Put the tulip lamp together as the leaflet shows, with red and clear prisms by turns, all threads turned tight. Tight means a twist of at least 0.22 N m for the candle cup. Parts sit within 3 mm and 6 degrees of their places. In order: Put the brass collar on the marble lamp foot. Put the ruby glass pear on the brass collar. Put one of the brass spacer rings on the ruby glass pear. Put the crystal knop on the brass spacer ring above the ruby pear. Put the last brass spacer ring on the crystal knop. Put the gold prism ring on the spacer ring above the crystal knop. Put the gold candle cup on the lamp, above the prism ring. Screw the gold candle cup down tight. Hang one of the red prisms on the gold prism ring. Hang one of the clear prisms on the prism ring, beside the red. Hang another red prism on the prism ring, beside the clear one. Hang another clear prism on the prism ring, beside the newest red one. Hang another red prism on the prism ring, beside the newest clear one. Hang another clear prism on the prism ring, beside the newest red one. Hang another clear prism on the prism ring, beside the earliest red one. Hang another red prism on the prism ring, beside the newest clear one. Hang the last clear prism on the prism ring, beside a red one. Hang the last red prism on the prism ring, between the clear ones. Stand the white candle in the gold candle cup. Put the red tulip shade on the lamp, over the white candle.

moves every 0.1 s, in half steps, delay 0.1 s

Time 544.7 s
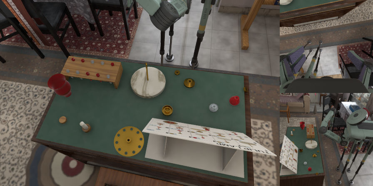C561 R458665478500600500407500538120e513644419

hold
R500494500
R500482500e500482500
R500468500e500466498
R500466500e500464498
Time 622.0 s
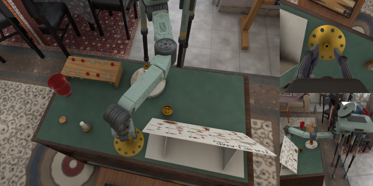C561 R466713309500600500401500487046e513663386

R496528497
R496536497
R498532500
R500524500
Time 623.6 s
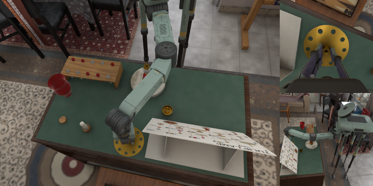C561 R466721309500600500401500486022e513668385

hold
R500478500
R500454502500498500500
R499430506500496500500
R500412512500494500500
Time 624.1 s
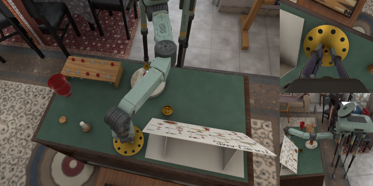C561 R466713309500600500401500485022e512664386

R501404524500494500500
R500404538500494500500
R504412559500492500500
R507430574500490500500
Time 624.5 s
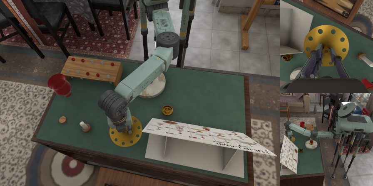C561 R466691320500600499402500479022e518653389

R513442589502490502500
R517456593504492501500
R522462596502492500500
R526462597502490500500
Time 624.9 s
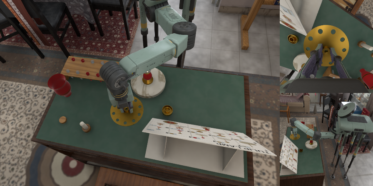C561 R469683338500600499404500473022e535647395

R532462598502490500500e569472540
R535462596502492500500e564470544
R537462592504492501500e560474545
R539462591504490501500
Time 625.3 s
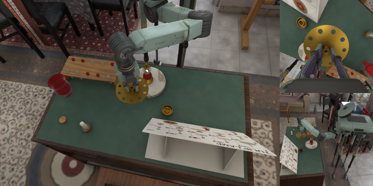C561 R477675359500600499406499467022e550641405

R541464593502490500500
R542466589502492500500
R542472585502494500500
R539484576502494500500
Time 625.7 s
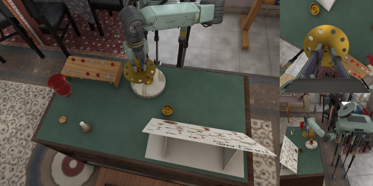C561 R487668380500600499408499460022e562637416

R532506559502494500500
R523524540
R511526520504498501500e518510515
R503520507502498500500
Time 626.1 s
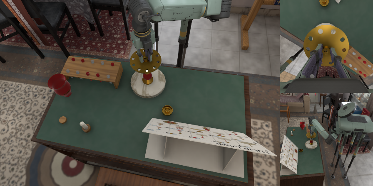C561 R491672388500600500409500458022e569639422

R500510502
hold
hold
hold
hold
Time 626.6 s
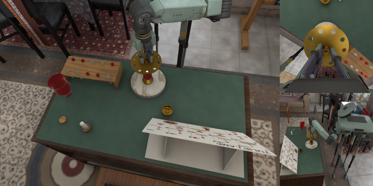C561 R491673388500600500410500457022e570640422

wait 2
R500500500
R500504500498500498500
R500508500
R500508500498500500500
R500508498
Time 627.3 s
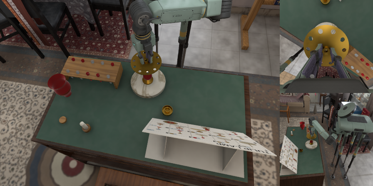C561 R491675388500600499410500457022e570640422

R502508500
R500506502
R500506500
R500506500
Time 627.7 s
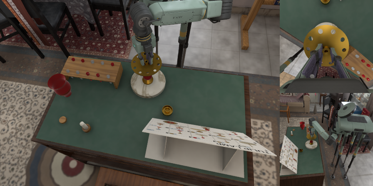C561 R491678388500600499410500457022e571641422

R500506500
R500508500
R500508500
R500508500
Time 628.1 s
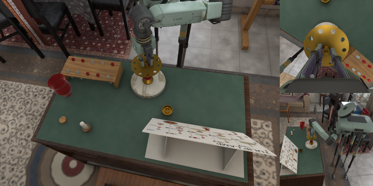C561 R491680388500600499410500457022e571643422

R500506500
R500506502
R500506502
R500506500
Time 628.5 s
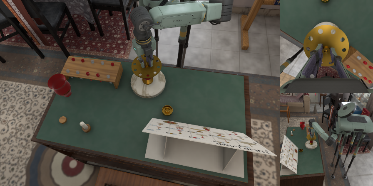C561 R491682388500600498410500457022e571643422

hold
hold
R500500500500500500514
hold
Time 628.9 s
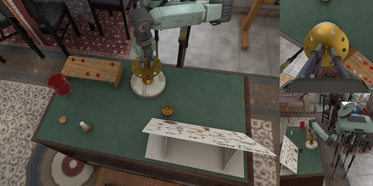C561 R491682388500600499410500457025e572644421

hold
hold
hold
hold
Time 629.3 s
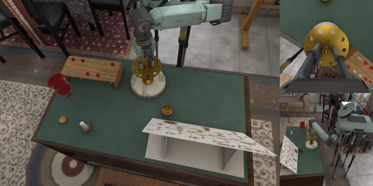C561 R491682388500600499410500457037e572644421

R500480500500500500535
R503462496500498500500
R508456485500494500500
R517462466500488500500
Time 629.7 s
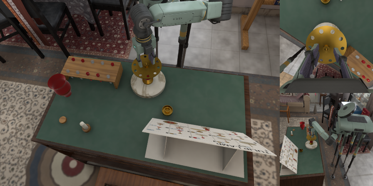C561 R492675385500600499411500454057e570641422

R531482442500484500500
R542504421500480500500e499502496
R547520412500476500500e497506492
R547526410500474500500
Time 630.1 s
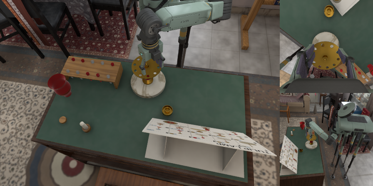C561 R500675371500600500418500443071e570641421

R545534410500474500500
R543542413498476500500
R542558421498474500500
R536570434498474500500
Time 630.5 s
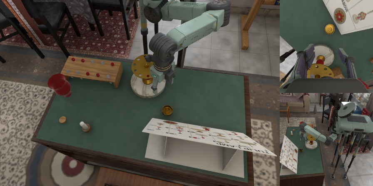C561 R510685352500600501431500428071e568647416

R523580453498478500500
R515586468498480498500
R509574483498484500500
R503560494498488500500
